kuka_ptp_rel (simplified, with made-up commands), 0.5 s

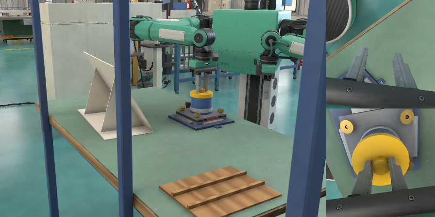R joints 92 22 -93 110 -89 88 19, 490 -12 916, 1 0 -100, 93 -37 1, 26. L joints 67 56 -62 129 86 -104 1, 440 239 919, -1 -1 -100, 93 37 -1, 40. Torso joints 564. Base. Camera 1799 713 1262, -79 -55 -28, -58 82 1

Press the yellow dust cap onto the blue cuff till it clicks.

R: PTP_REL {A1 -0.73, A2 -0.08, A3 -0.54, A4 0.01, A5 -0.91, A6 -0.55, A7 0.12}
R: GRIP(15.6)
